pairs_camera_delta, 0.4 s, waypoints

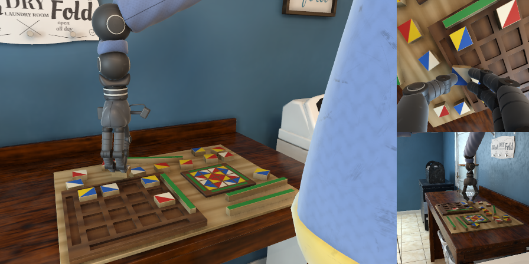R -214 83 809, -2 95 30, -5 29 -95, 19, tips 0 -22 176, 15 20 178, -15 20 178. Base. Camera 1310, 1 -96 -29

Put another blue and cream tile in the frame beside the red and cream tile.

position x=+87 y=+14 z=-36 rotation rx=-0.1 ry=-23.2 rz=-7.5 grip=-15 thumb thumb_x=+0 thumb_y=+8 thumb_z=-3 index index_x=+0 index_y=-6 index_z=-2 middle middle_x=+0 middle_y=-6 middle_z=-2 | base forward=+0 left=+0 turn_left=+0.0
